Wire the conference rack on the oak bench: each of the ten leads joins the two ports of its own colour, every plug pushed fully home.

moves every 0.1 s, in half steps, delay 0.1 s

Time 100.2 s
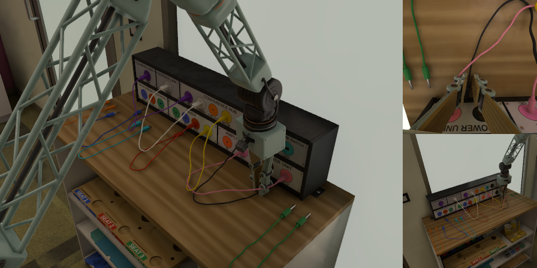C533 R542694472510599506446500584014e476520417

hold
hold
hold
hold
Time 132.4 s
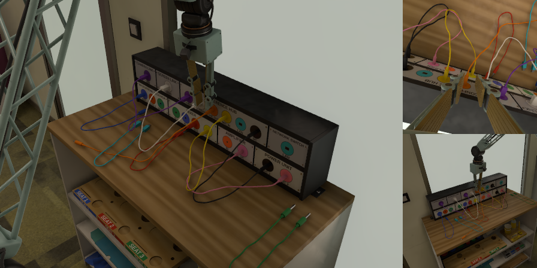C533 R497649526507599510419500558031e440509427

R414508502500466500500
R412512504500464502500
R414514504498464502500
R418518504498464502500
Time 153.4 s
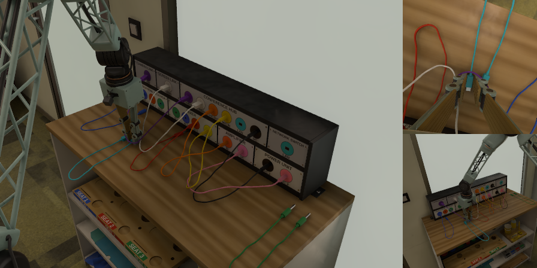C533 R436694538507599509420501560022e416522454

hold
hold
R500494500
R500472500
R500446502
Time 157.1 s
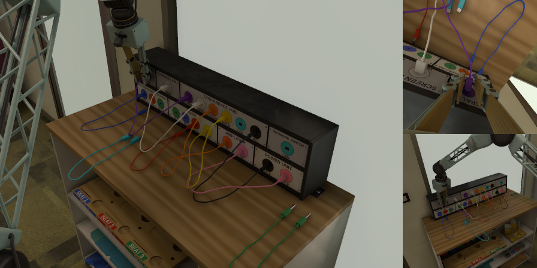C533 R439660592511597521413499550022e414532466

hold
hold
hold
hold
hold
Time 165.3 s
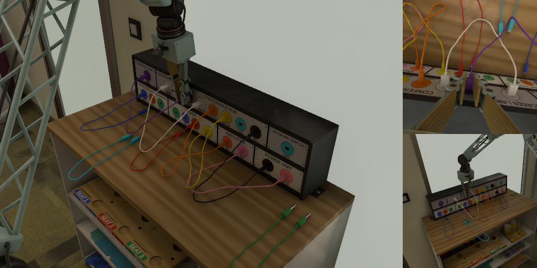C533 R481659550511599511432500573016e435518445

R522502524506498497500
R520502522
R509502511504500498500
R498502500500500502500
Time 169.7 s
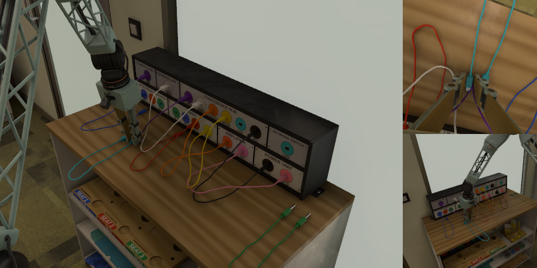C533 R435694538510599514420499561021e415520452

hold
hold
hold
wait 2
R491500487
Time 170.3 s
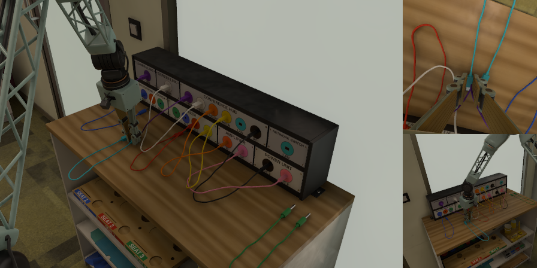C533 R435694538510598514420499561014e415520452

R480498474
R477494470
R482488480
R482476478
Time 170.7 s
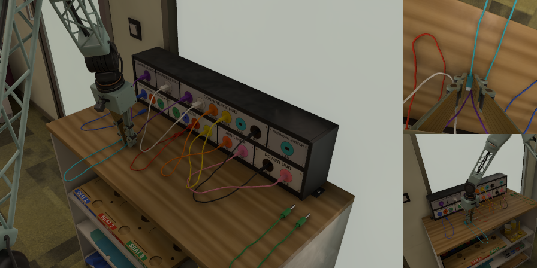C533 R432693534510598516420499560014e413517449

R484462475
R511446469498502500500
R545438464498504500500
R571438465498506502500
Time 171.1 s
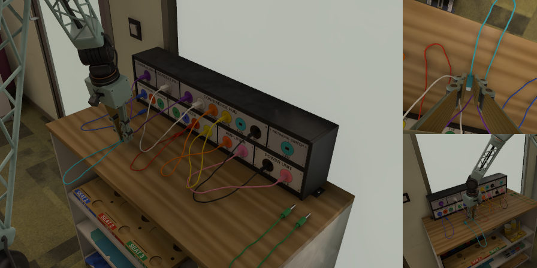C533 R432684527511598515421499561014e411511441

R586440470498506500500
R592446473498506498500
R592448473498506498500
R594450471
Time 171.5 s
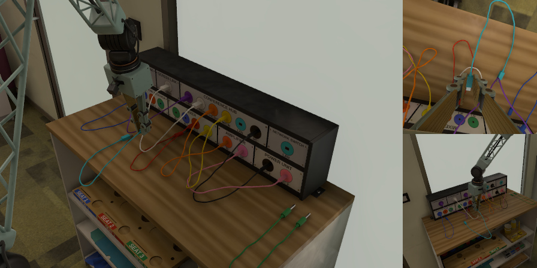C533 R450671521510598515423498564014e419505429

R594450471498504496500
R596452471498506496500
R596456471498506496500
R598458469498506496500
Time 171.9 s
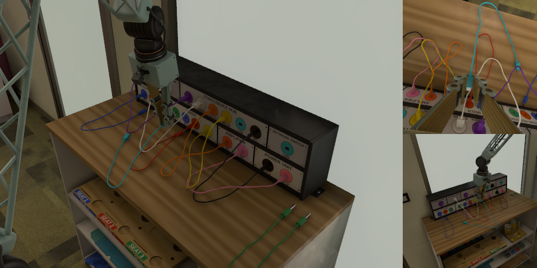C533 R471660514510599514426498567014e426501420

R598464469500506498500
R600474471500506496500
R604484468498506496500
R604494468498506496500
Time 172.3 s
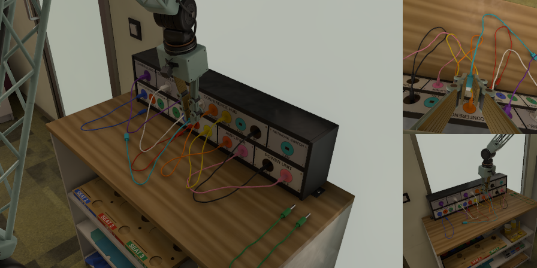C533 R492653507510599514428498569014e434500413

R604502468
R594516473500504496500
R584530478500506496500
R560532496
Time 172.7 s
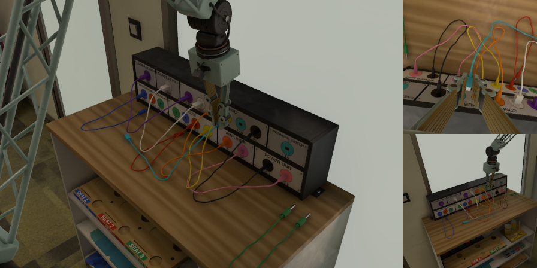C533 R514654500510599513430498572014e444503412

R535522511500504496500
R515510511
hold
hold
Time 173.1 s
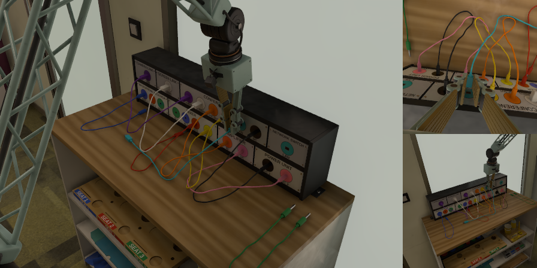C533 R521658501512599512432499573014e450507416

R500500500
hold
R502498504
R505496506
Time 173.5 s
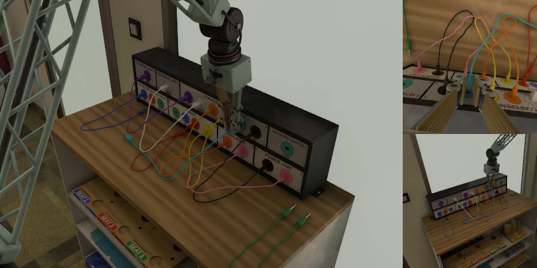C533 R521658501512598512432499573014e450506416

R505496508
R507498507
R513500511502500498500
R518502516504500496500
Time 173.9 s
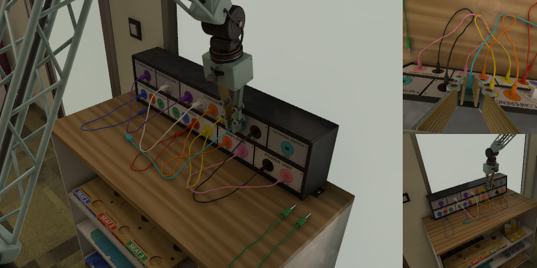C533 R522658503513598512432499573014e451507417

R522498522504500496500
R524498524506500495500
R524498524
hold
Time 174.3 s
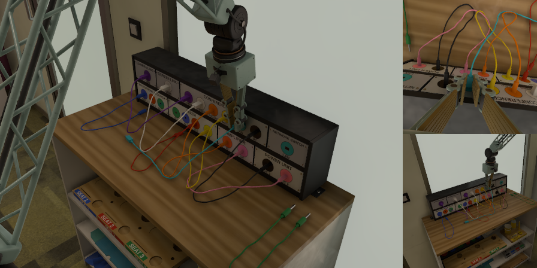C533 R524658505512598513432499573014e452508418

R509500507503500494500
R498500498502500498500
R496500496
R498498496500500500500
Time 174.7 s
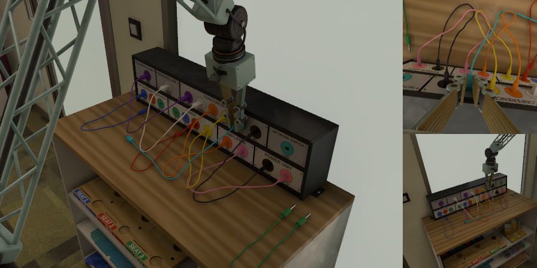C533 R524658505513598513432499573014e452508418

R498498498
hold
R498500498500500500510
hold
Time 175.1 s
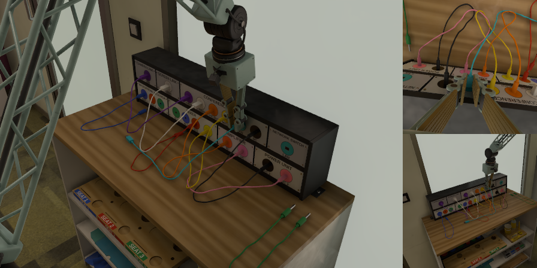C533 R524658505513598513432500573014e452508418

hold
hold
R500496498
R495480494500496500500
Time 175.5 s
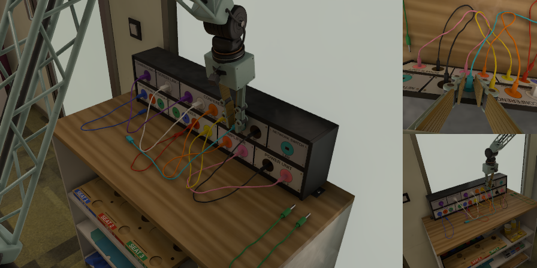C533 R523658504513598512432500573025e452508418

R489464493500492500503
R478458496500482500500
R462464503498472500500
R441482511498468500500
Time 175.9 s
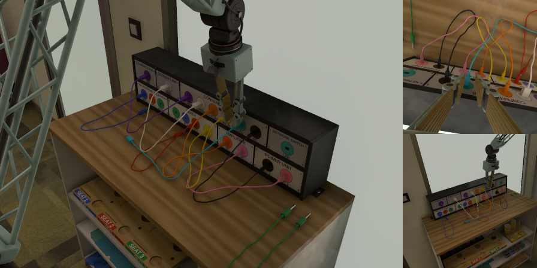C533 R520650503512598514425500566028e448505414

R419498519498468500500
R404508523498466500500
R398514525498464502500
R398518523498464502500
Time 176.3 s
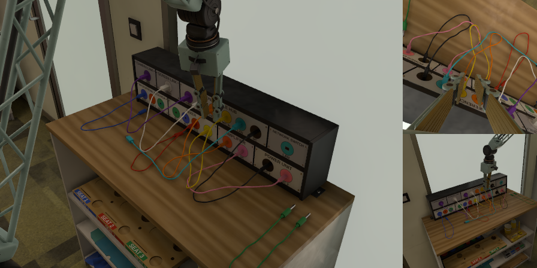C533 R501650508509598515410502544028e441502413

R398518523498462502500
R400522523498462504500
R404530523498462504500
R406538523498462504500
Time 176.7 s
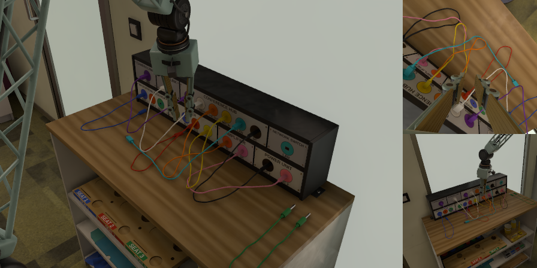C533 R479655513505599515402503517028e432501415

R406542523498462504500
R408544523500462504500
R408546525500464504500
R410546522498464504500
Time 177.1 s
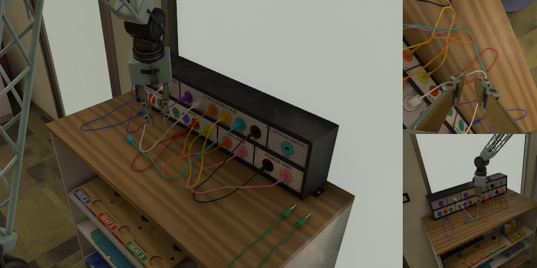C533 R459664518501599515401503488028e427503422

R410548522498462504500
R410546522500462504500
R410548524500464504500
R418550526498466504500
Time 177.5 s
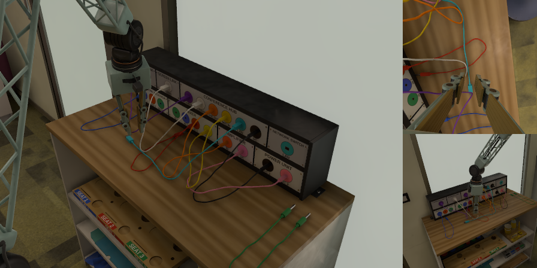C533 R438674523497599512408502461028e421506431

R434548528500468504500
R469544533500478504500
R501540536500488504500
R519534534
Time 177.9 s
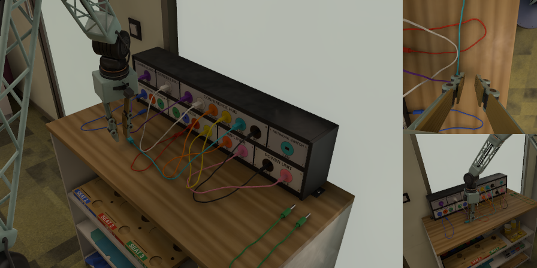C533 R427684530494599510418501443028e416513442

R521524528502498502500
R513512515
R505504506
hold
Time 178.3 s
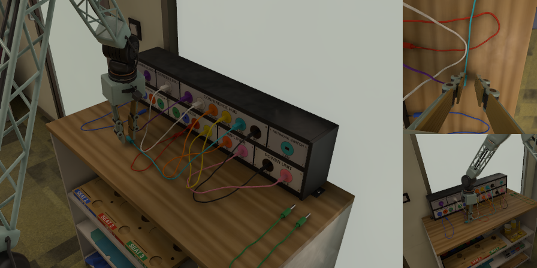C533 R431689535492599509419499441028e420518449

hold
R503514510
R506526520500502500500
R508528521
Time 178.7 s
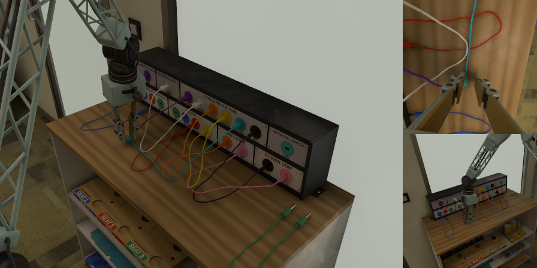C533 R431690536493599510419500442028e420518449

R505522516
R501520510502500500472
R496514504
hold
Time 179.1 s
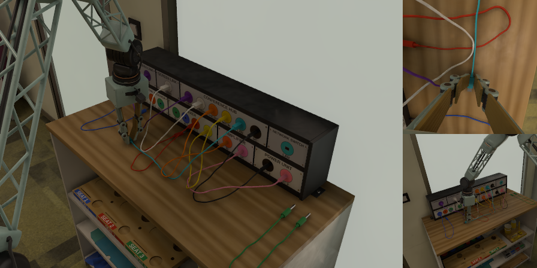C533 R433693539493599510418501442024e421522453

R496508500500500502500
hold
hold
hold
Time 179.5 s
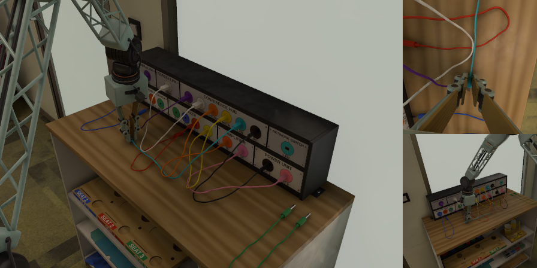C533 R433692539494599511418501443012e421521452

hold
R491504487500502502500
R485488473500504502500
R484466461498512502500
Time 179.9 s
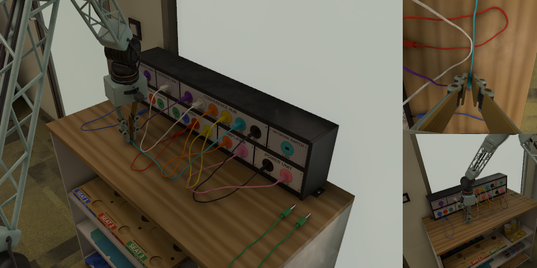C533 R432691538493599511418501443008e421520451

R494454460498520502500
R519454464498522500500
R524472480498514500500
hold
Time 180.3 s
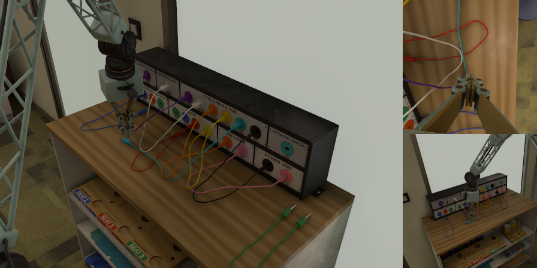C533 R433682530495599513411501455000e419513441

R500502500
hold
hold
R494504505500488500530
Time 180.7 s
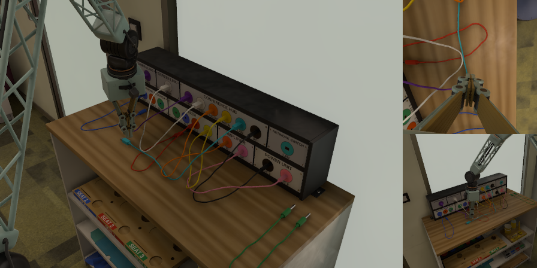C533 R433682530494599512410500455000e419512441

R491506509500474500500
R487508511500466500500
R487508511500464500500
R487508511500468500500
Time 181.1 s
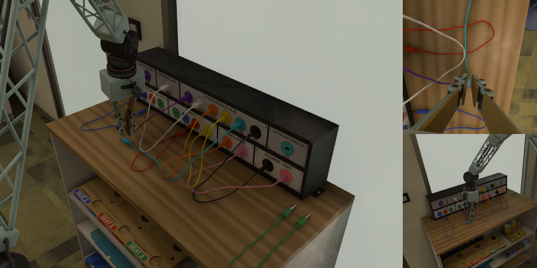C533 R431683532492599510421500438018e419514443

R491508509500472500500
R494504505500484500500
hold
hold
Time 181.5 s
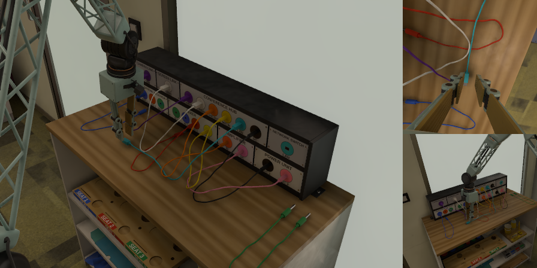C533 R430684533491599508433500426030e419516446

hold
R503512506
R505524512
R503536516
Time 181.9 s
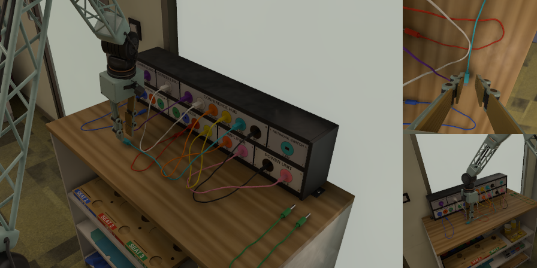C533 R430686534491599508432500426030e419516447

R501538512
R501532508
R500522504
R498510502
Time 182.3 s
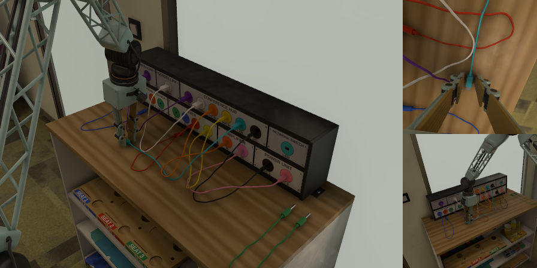C533 R430694536491599508432500426030e421521452

hold
R500502500500500500470
hold
hold
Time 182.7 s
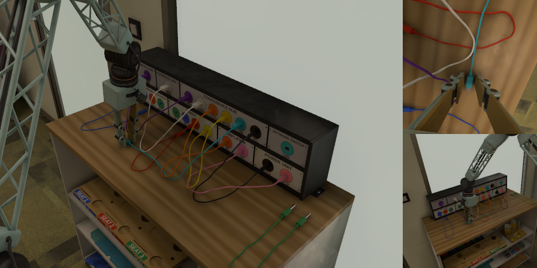C533 R430694536491599508432500426030e421522453

hold
hold
hold
hold
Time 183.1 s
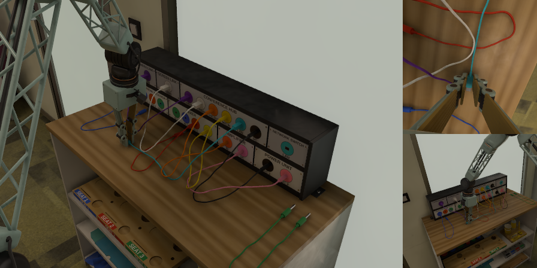C533 R430694536491599508432500426014e421522453

hold
R497482492500504500500
R495462484500508500500
R500448478500514500500
R512450477500522500500
R537452468498526500500
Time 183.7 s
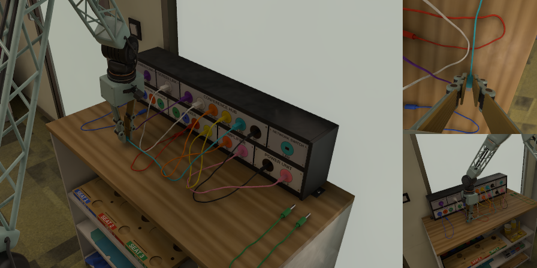C533 R430687533492599510428501431014e419517447

R563454462498526500500
R580456456498528500500
R586454454498530500500
R586454452498532498500
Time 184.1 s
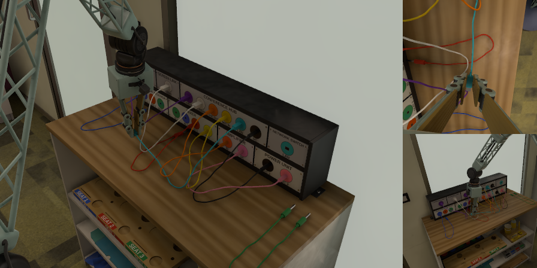C533 R442677525493599511415500447014e424510436

R586454452496532498500
R586454452496532498500
R588456454498534496500
R588458452498534496500
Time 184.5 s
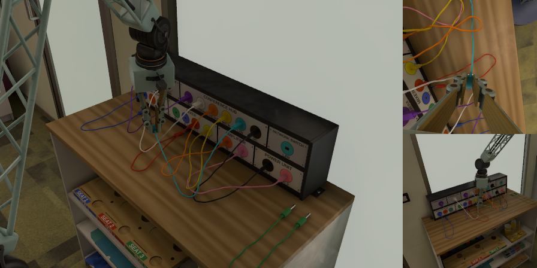C533 R461666515495599513405499470014e430504423

R590462452498534498500
R592468451498532498500
R594470449496532496500
R594474449496532496500
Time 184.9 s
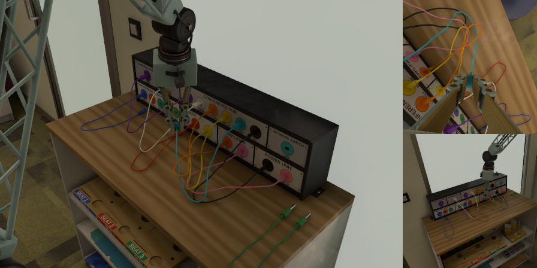C533 R480658504498599514400498495014e435500413

R594476451498532496500
R596478451498534496500
R596480449498536496500
R598488449498534498500
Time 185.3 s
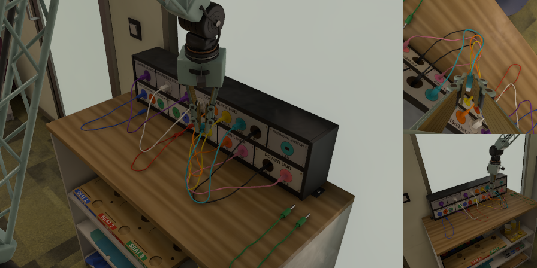C533 R501652492501599513402499520014e441499406

R598492449498534498500
R598498449496532496500
R598504449496532496500
R598514451498534496500
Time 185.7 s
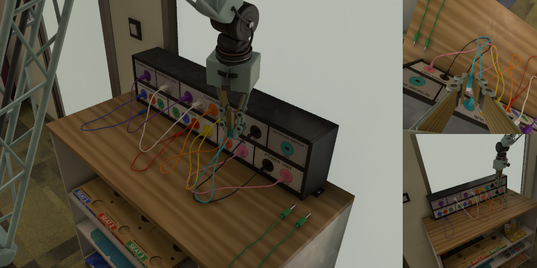C533 R522650481504599512410498544014e449500402

R594524451498534496500
R588528458498530496500
R579532467498526496500
R561528484498522496500
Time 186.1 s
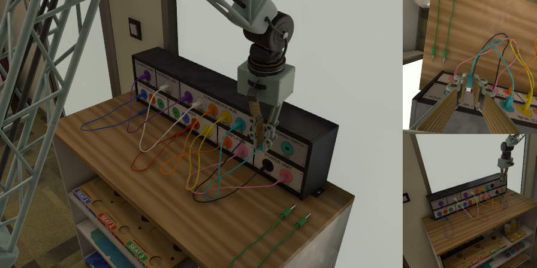C533 R542654470506599510424498565014e460504401

R538516500500516496500
R517506506499508494500
R504502504
R500502502500500498500
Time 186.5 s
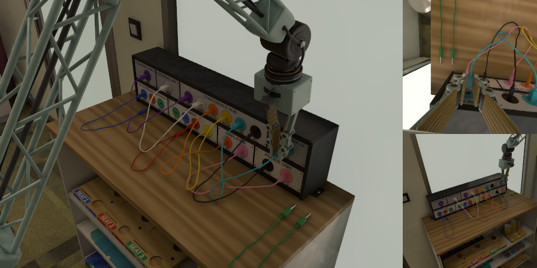C533 R551658468508599509433499574014e466508402

hold
hold
R502500504
R507500507
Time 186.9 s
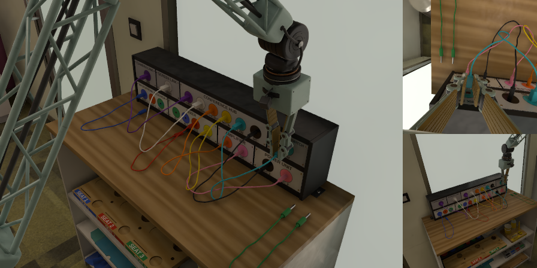C533 R552658469509599508433500574014e466508402

R509500507
R509500507
R511502513502500498500
R518500518
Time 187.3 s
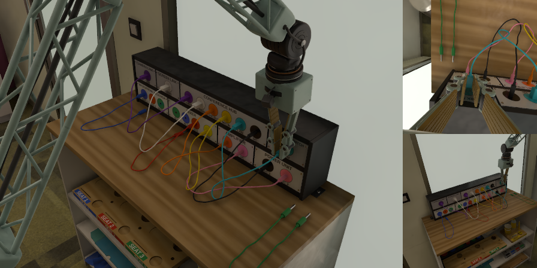C533 R553658470509599508433500574014e467509404

R524500522504500496500
R526500526505500493500
R526502526
hold
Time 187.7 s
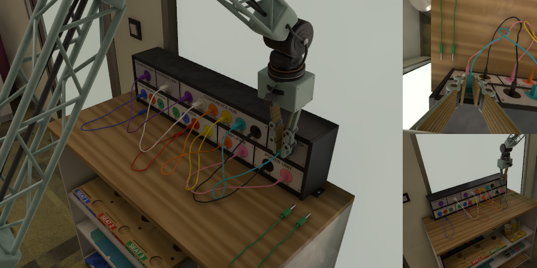C533 R555658472509599508433500574014e469510405

R509502509507500493500
R500500500502500500500
R498500498
hold
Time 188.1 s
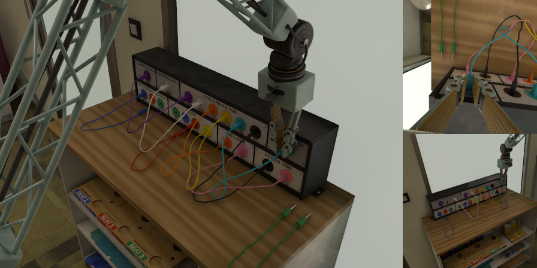C533 R555658472509599508432500574014e469510405

hold
R498500500500502500510
hold
R498500500500500500500
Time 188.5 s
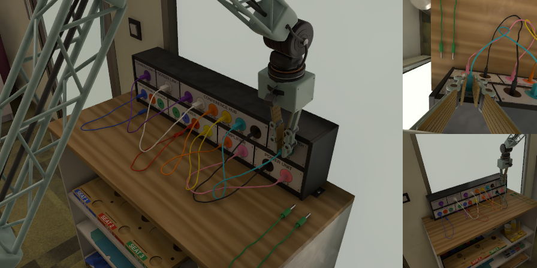C533 R555658472509599508433500574014e469510405

hold
R500500500
hold
R498492498
R495476494
